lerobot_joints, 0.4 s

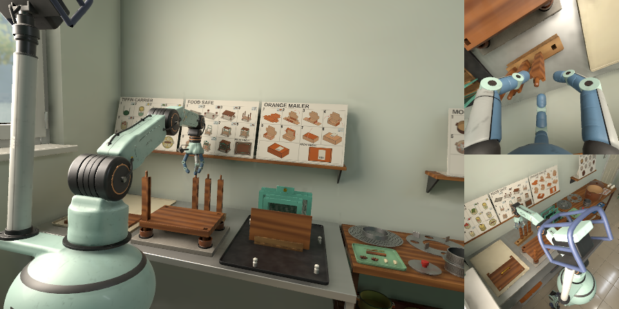R joints -2 56 35 0 83 -33, 681 20 244, -1 0 -100, 82 57 -1, 45, tips 0 -31 147, 26 15 146, -27 15 146. Torso joints 307. Base. Camera -629 -510 533, 96 24 -14, 25 -97 5
{"j1.pos": -1.7, "j2.pos": 56.4, "j3.pos": 35.0, "j4.pos": -0.2, "j5.pos": 83.4, "j6.pos": -33.3, "grip.pos": 32, "thumb_x.pos": 0.0, "thumb_y.pos": -30.9, "thumb_z.pos": 146.6, "index_x.pos": 26.3, "index_y.pos": 15.1, "index_z.pos": 146.2, "middle_x.pos": -26.9, "middle_y.pos": 15.1, "middle_z.pos": 146.2, "t1.pos": 307.4, "forward.pos": 0.0, "left.pos": 0.0, "turn_left.pos": 0.0}

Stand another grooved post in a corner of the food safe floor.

{"j1.pos": -1.7, "j2.pos": 56.2, "j3.pos": 36.1, "j4.pos": -0.3, "j5.pos": 82.4, "j6.pos": -33.2, "grip.pos": 32, "thumb_x.pos": 0.0, "thumb_y.pos": -30.3, "thumb_z.pos": 146.2, "index_x.pos": 26.7, "index_y.pos": 15.2, "index_z.pos": 146.3, "middle_x.pos": -27.2, "middle_y.pos": 15.2, "middle_z.pos": 146.3, "t1.pos": 307.4, "forward.pos": 0.0, "left.pos": 0.0, "turn_left.pos": 0.0}
